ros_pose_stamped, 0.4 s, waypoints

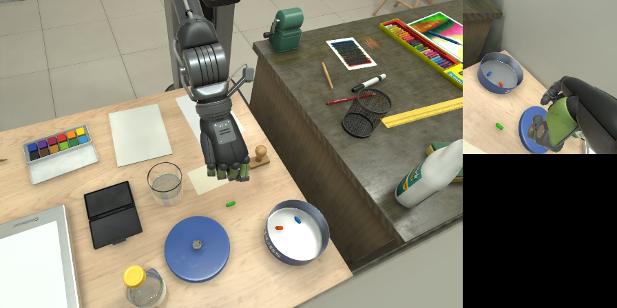R 673 -224 178, 0 0 -100, 100 -1 0, 13, tips 18 31 98, 21 70 97, 6 50 70, -12 46 63, -26 44 58. Camera 941 -386 688, -49 29 -82, 41 91 8
pose: {position: {x: 0.6728, y: -0.2236, z: 0.1779}, orientation: {x: -0.709, y: -0.705, z: 0.001, w: 0.002}}
gripper: {position: 0.0127}
thumb: {thumb_x: 0.0183, thumb_y: 0.0310, thumb_z: 0.0977}
index: {index_x: 0.0206, index_y: 0.0699, index_z: 0.0971}
middle: {middle_x: 0.0063, middle_y: 0.0499, middle_z: 0.0705}
ring: {ring_x: -0.0118, ring_y: 0.0463, ring_z: 0.0633}
little: {little_x: -0.0259, little_y: 0.0439, little_z: 0.0584}

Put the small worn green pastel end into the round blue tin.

pose: {position: {x: 0.6728, y: -0.2233, z: 0.0802}, orientation: {x: -0.709, y: -0.705, z: 0.001, w: 0.001}}
thumb: {thumb_x: 0.0189, thumb_y: 0.0306, thumb_z: 0.0976}
index: {index_x: 0.0205, index_y: 0.0701, index_z: 0.0972}
middle: {middle_x: 0.0063, middle_y: 0.0507, middle_z: 0.0706}
ring: {ring_x: -0.0119, ring_y: 0.0470, ring_z: 0.0638}
little: {little_x: -0.0258, little_y: 0.0439, little_z: 0.0584}
